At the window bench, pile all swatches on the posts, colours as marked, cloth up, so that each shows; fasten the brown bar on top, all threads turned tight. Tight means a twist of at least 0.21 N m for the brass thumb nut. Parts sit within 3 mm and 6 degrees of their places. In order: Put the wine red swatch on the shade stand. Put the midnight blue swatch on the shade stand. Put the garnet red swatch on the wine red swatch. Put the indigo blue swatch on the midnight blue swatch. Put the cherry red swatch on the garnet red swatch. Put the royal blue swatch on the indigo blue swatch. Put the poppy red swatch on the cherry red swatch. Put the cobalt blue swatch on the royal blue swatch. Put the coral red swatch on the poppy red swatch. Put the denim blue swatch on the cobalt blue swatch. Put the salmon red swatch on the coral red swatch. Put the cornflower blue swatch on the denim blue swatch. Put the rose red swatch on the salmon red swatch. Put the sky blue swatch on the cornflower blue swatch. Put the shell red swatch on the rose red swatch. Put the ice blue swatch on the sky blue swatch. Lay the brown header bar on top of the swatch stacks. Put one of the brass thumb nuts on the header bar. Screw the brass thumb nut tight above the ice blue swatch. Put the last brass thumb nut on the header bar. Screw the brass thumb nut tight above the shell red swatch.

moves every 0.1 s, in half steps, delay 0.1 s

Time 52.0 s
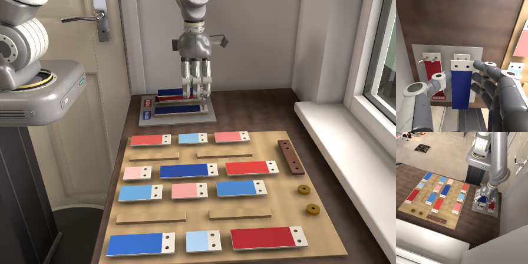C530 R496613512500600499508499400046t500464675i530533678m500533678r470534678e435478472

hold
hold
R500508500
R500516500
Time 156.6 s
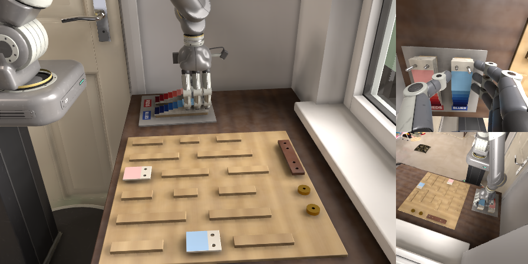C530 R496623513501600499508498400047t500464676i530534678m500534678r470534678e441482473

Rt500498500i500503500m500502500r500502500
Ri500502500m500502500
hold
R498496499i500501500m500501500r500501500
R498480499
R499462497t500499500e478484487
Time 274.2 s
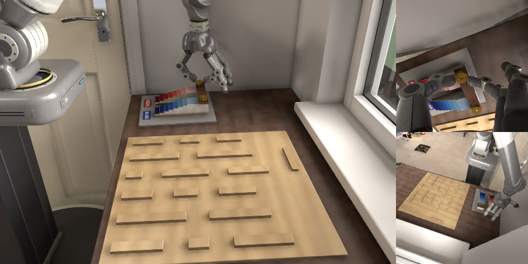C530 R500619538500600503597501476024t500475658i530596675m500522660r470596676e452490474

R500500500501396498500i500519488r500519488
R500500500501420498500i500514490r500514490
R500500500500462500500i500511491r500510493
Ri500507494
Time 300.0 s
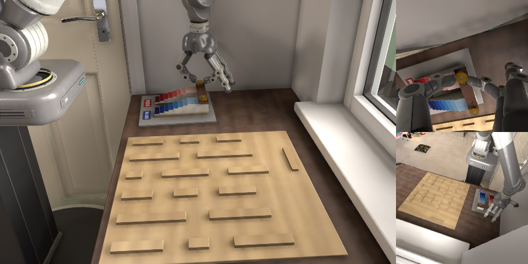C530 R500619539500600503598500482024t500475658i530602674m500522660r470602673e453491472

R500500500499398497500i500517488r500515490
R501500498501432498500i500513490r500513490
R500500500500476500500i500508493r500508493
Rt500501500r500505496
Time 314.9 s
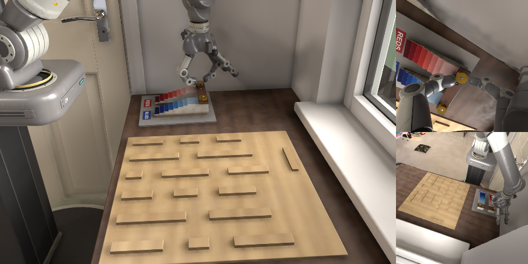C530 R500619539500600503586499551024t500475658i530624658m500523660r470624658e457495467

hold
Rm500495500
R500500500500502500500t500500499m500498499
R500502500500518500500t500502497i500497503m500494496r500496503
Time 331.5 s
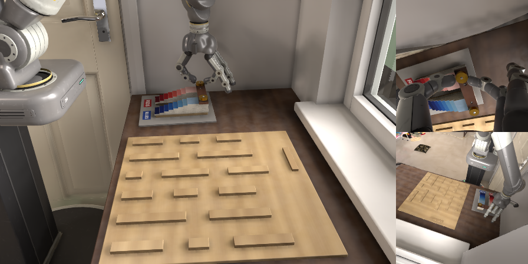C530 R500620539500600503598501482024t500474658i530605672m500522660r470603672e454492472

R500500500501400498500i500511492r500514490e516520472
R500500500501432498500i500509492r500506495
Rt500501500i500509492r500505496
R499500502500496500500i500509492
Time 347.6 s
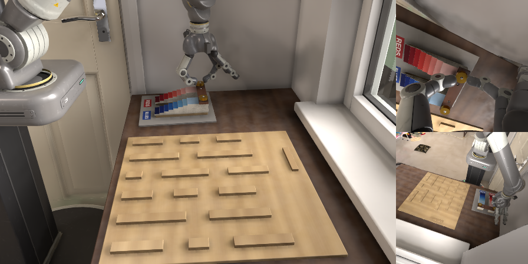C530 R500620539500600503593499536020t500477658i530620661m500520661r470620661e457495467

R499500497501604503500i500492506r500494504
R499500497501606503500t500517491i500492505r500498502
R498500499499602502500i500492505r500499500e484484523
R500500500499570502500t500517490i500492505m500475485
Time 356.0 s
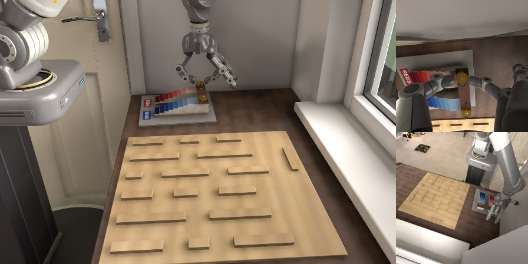C530 R500619538500600503600500502026t500474658i530616664m500523661r470616664e455493469

R501500498501432498500i500505496r500505496
hold
R499500502
hold
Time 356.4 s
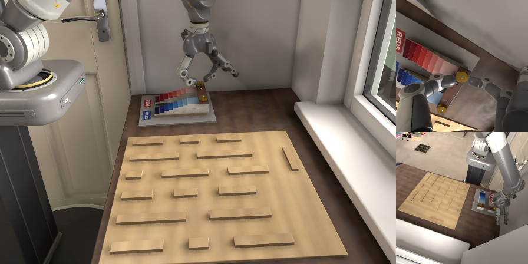C530 R500619538500600503587499550025t500475658i530624657m500523660r470624657e458496466

R500500500500500500500t500502500m500498500
Rt500505500m500495500
hold
R501500498500502500500t500501500m500495500
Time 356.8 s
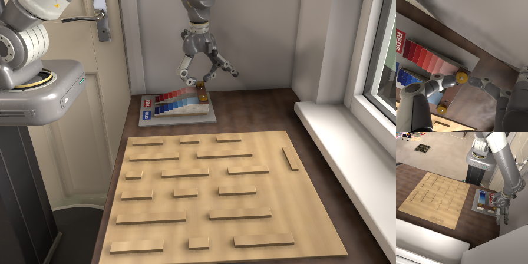C530 R500619539500600503587499550022t500477658i530625657m500521660r470625657e458496466

Rt500501499m500497499
Rt500507496i500497503m500488494r500497503
Rt500513493i500493506m500480488r500493506
R500500500500502500500t500515491i500491508m500476485r500491507
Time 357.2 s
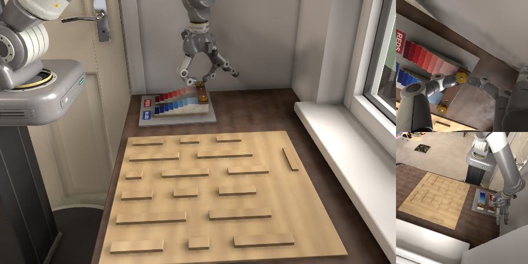C530 R500619539500600503587499549020t500477658i530624658m500520660r470624658e458496466

Rt500516491i500492506m500475485r500490507
Ri500492506r500494505
R500500500500502500500i500494504r500498501
R500500500500500500500i500498501
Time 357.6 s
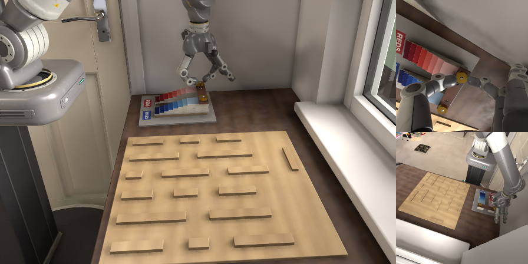C530 R500619539500600503587499549020t500477658i530611668m500520660r470608670e458496466

Rr500498501
Ri500503498r500494503
hold
Ri500504497r500494503
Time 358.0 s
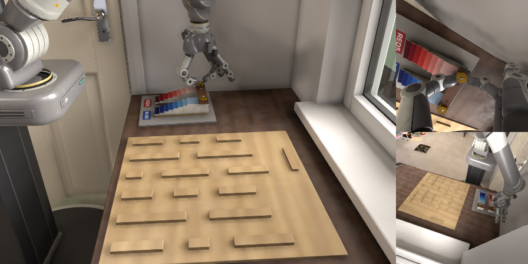C530 R500619539500600503587499549020t500477658i530604673m500520661r470608670e458496466

Rt500508496i500502499m500486493r500500501
Rt500501500i500499500m500499500r500504498
Rt500498500i500501500m500501500
Rt500497500m500503500
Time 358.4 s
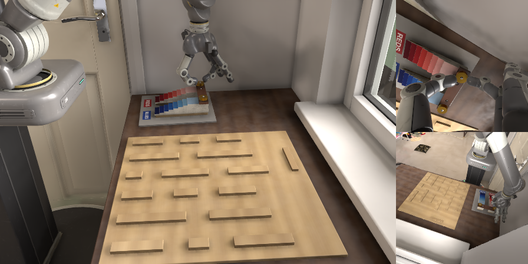C530 R500619539500600503587499549020t500477659i530603674m500520661r470604672e458496466

Rt500497500
Ri500510493m500503500r500508495
Ri500514491r500513491
Rt500500499i500516488r500512491
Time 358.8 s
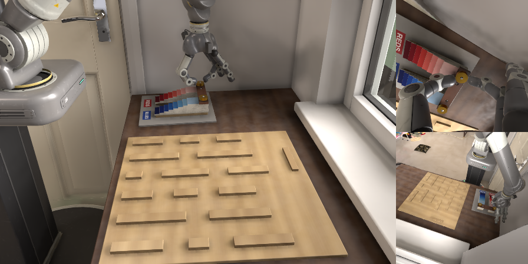C530 R500619539500600503587499549025t500474658i530605672m500523661r470608670e458496466

Ri500512490m500500499r500509493
Ri500508493r500507494
Ri500505496
Rr500502498
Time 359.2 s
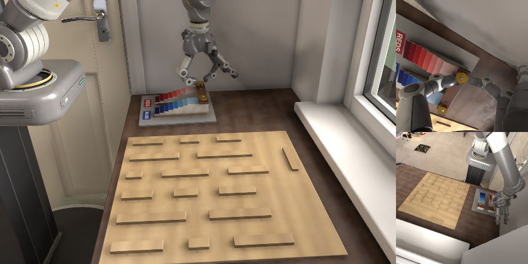C530 R500619539500600503587499549026t500474658i530621660m500523660r470621660e458496466

Ri500501499r500503497
hold
hold
Rt500505500m500495500r500503498
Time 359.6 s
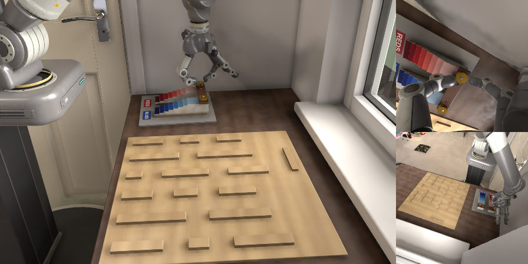C530 R500619539500600503587499549025t500475658i530624657m500523660r470622659e458496466

R501500498500502500500
hold
Rt500499500m500499500
Rt500504497i500497503m500491495r500497502
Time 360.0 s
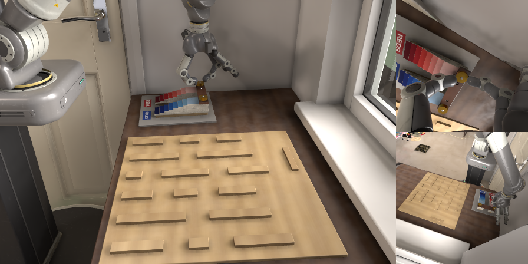C530 R500619539500600503588499548020t500477658i530624657m500520660r470624657e457496466

R500502500500508500500t500510494i500493506m500482490r500493506
R500500500499546502500t500515492i500493506m500476486r500492506
R500500500499582502500i500492506r500492506
R499500502501574503500t500516492i500492506m500475486r500492506
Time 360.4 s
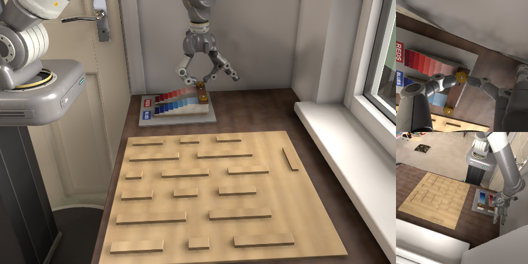C530 R500619538500600502596500526020t500477658i530618662m500520660r470617663e457495467

R498500499502548501500t500516491i500492506m500476486r500492505
R499500497500536500500i500492505r500492505e496496503
R499500497500536500500i500492505r500492505
R500500500499536502500i500492505r500492504
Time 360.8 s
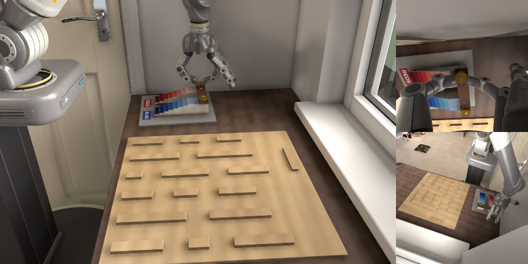C530 R500619539500600503599500489020t500477659i530608670m500520660r470607669e455493470

R500500500499536502500i500492505r500492504
R500500500500536500500r500493504
R500500500500536500500
R500500500500536500500i500499500r500495503
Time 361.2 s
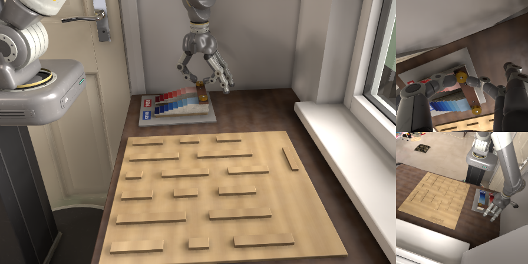C530 R500619538500600503593501463019t500477659i530600675m500519660r470598674e454492472

R500500500500536500500
R498500499500536500500
R500500500500492500500i500497501
hold
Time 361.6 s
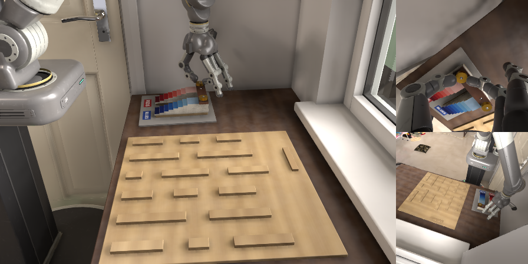C530 R500619538500600503583501444019t500477659i530599675m500519660r470595676e452490474

hold
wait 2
Rt500512493i500499500m500482490
Rt500504498m500494498
Rt500499500i500501500m500501500
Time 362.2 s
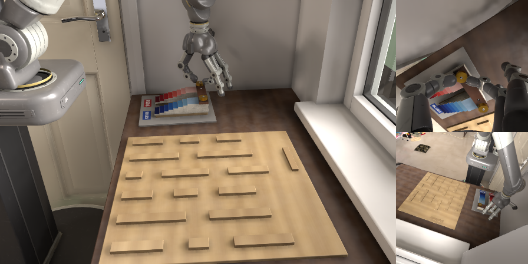C530 R500619538500600503587501451019t500477659i530595676m500519660r470594677e453490474

Rt500497500i500501500m500502500
Rt500496500m500504500
Rt500497500i500508496r500509496
Rt500499500i500517490r500517491
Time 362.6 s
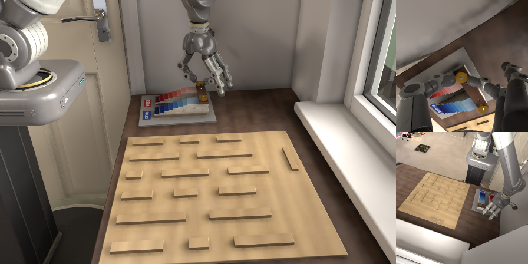C530 R500619538500600503587501451025t500474659i530596676m500522660r470595676e453490474

Rt500501499i500518489r500517490
Ri500516489r500515490
Ri500512491r500514490
Ri500509493r500511491
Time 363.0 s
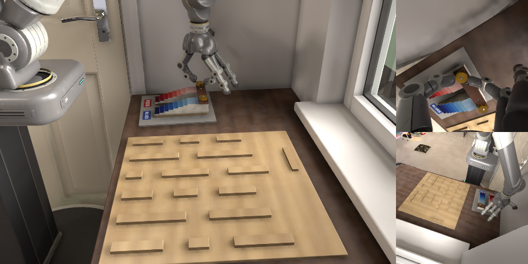C530 R500619538500600503587501451026t500474658i530615665m500523661r470613666e453490474

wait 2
Rr500502498
Rr500501499
Ri500500499
hold
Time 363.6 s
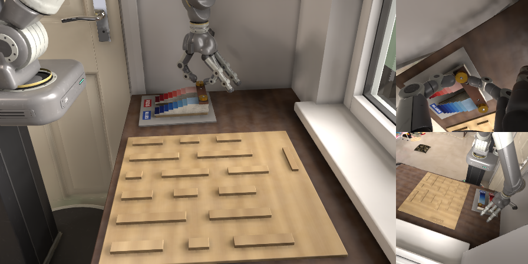C530 R500619538500600503587501451026t500474658i530624657m500523661r470624657e453491474

R500500500500490500500i500501499
R500500500501452498500
R500500500501414498500e516516477
R500502500499398497500
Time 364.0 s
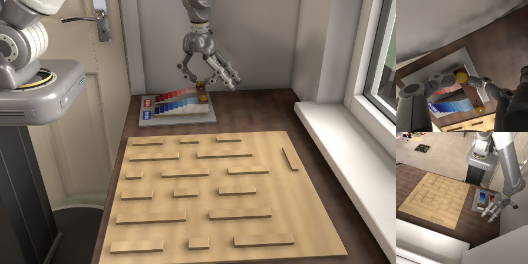C530 R500619538500600503594501466026t500474658i530625656m500523661r470624657e453491473

R500502500499402497500
R500500500501436498500
R500498500500478500500
hold
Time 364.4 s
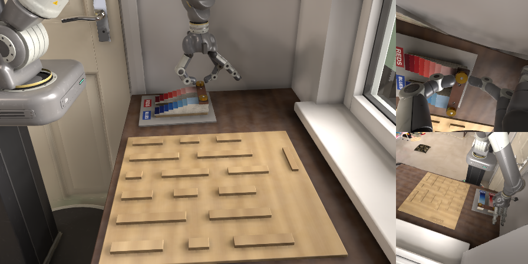C530 R500620539500600503596499528026t500474658i530625657m500523661r470624657e456494468

hold
Rt500503500m500496499
Rt500505500m500494499
hold
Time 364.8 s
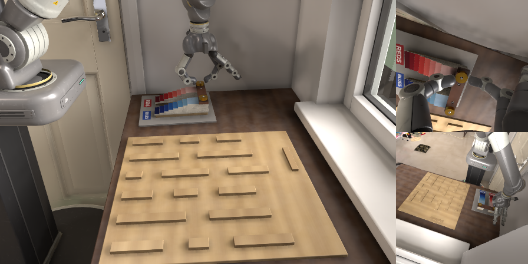C530 R500619539500600503595499532025t500474658i530625657m500523661r470624657e456494468

R500500500500502500500t500499500m500495500
Rt500504497i500497503m500491496r500498502
R500502500500508500500t500510494i500493506m500483490r500494505e504502497
R498502499499546502500t500516491i500493506m500477485r500493506e497496505
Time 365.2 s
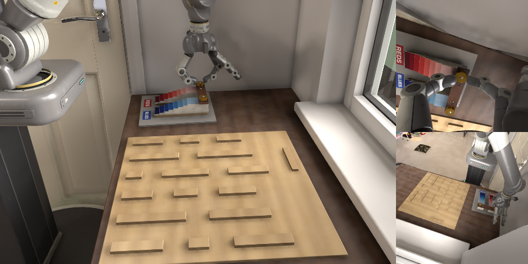C530 R500619539500600503595499531020t500476658i530624657m500519661r470624657e456494469

R498502499501586503500i500492506r500492506
R498500499501602503500t500516491i500492506m500475485r500492506
R499500497499600502500i500492506r500492506
R498500499499566502500i500492505r500492505e490492515
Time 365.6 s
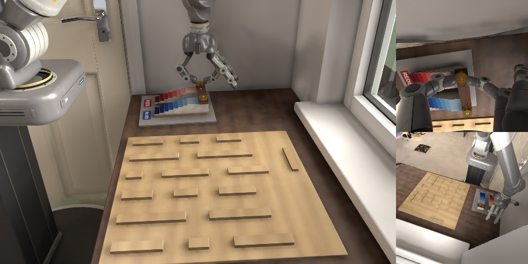C530 R500620539500600503598501479020t500476658i530615665m500519660r470615665e454492472

R500500500i500492505r500492505
R500500500500506500500i500492505r500492505
R500500500500500500500i500492504r500492505
Rr500491504
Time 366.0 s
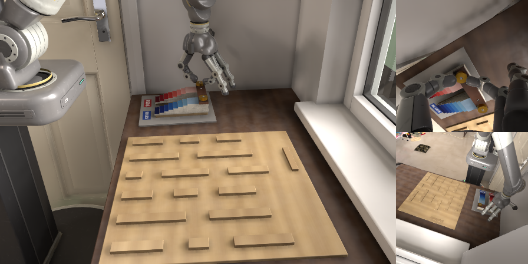C530 R500619538500600503588502452019t500476659i530606671m500519660r470606670e453491474

hold
Ri500495502r500495502
hold
Rt500514493i500497501m500480489
Rt500505497i500501499m500492496r500501500
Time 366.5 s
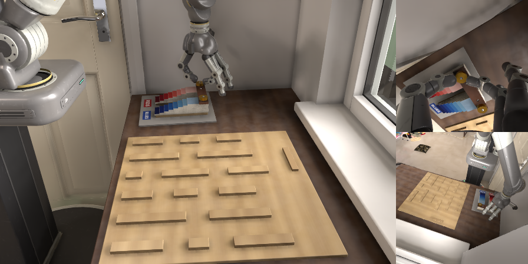C530 R500619538500600503588502452019t500476659i530595676m500519660r470595676e453491473

Rt500499500i500503499m500501500r500501499
Rt500498500m500502500
Rt500496500m500504500
Rt500497500i500505497m500504500r500506497
Rt500499500i500515491r500514493
Ri500519489r500521488
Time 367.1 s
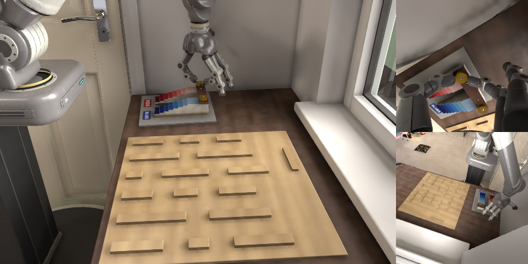C530 R500620538500600503588502452025t500474658i530599674m500522661r470597675e453491474

Rt500501500i500518488r500516490
Ri500511491r500513491
Ri500507494r500509493
hold
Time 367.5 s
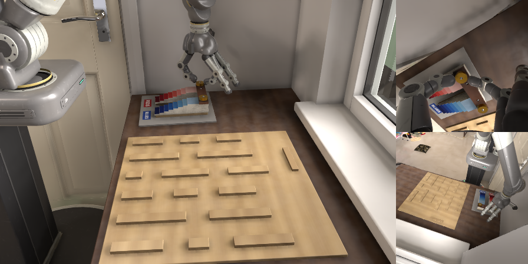C530 R500620538500600503588502452026t500474658i530620661m500523661r470618662e453491474

Rr500502498
Ri500501499
Rr500502498
Rr500504497
hold
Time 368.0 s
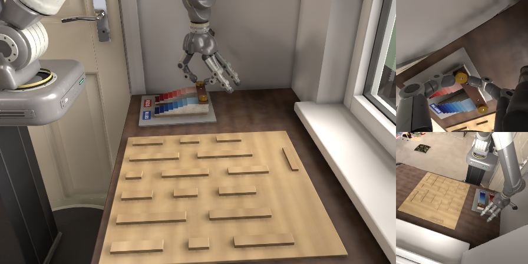C530 R500620538500600503588502452026t500474658i530624657m500523661r470622660e453491474

R500500500500496500500r500502498
R500500500501460498500
R498500499501420498500
R499500497499400497500
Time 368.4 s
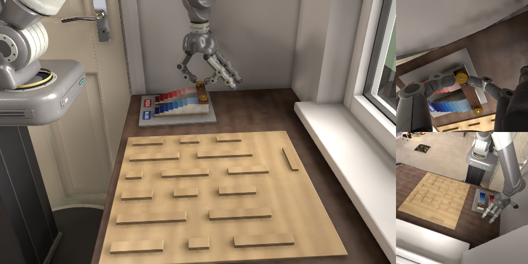C530 R500620539500600503596501472026t500474658i530625657m500523661r470625657e453491473

R500500500499398497500e518518473
R500500500501428498500
R501500498500470500500
hold
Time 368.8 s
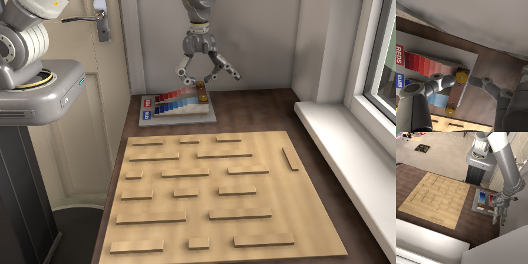C530 R500620538500600503595499533026t500474658i530625657m500523661r470625657e456495468

R499500502
Rt500502500m500498500
Rt500505500m500494500
hold
